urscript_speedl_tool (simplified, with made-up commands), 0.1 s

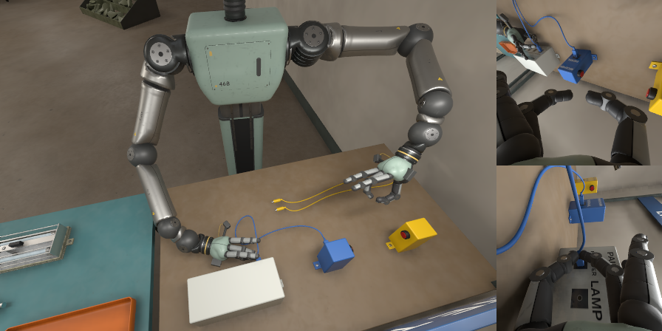R -9 771 238, 98 8 -20, 7 -100 -2, 0, tips 0 -10 145, 23 86 142, 0 7 146, -23 78 145. L 364 617 353, -50 72 -49, 86 50 -14, 18, tips 0 19 129, 23 -103 129, 0 -17 131, -23 -103 129. Base. Camera 1643, -3 78 63, 100 4 0

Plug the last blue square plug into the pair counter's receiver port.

right: speedl(in_tool([-0.001, -0.001, 0.005, 0.30, -0.02, -0.11]), a=5)
right: rq_move(255)
right: set_thumb([0.000, -0.080, 0.025])
right: set_index([0.000, 0.055, -0.040])
right: set_middle([0.000, 0.110, 0.040])
right: set_ring([0.000, 0.061, -0.035])
left: speedl(in_tool([0.048, -0.035, 0.048, 0.01, 0.16, 0.32]), a=5)
left: rq_move(220)
left: set_thumb([0.000, 0.000, 0.000])
left: set_index([0.000, 0.000, 0.000])
left: set_middle([0.000, 0.000, 0.000])
left: set_ring([0.000, 0.000, 0.000])
set_base([0.000, 0.000, 0.00])
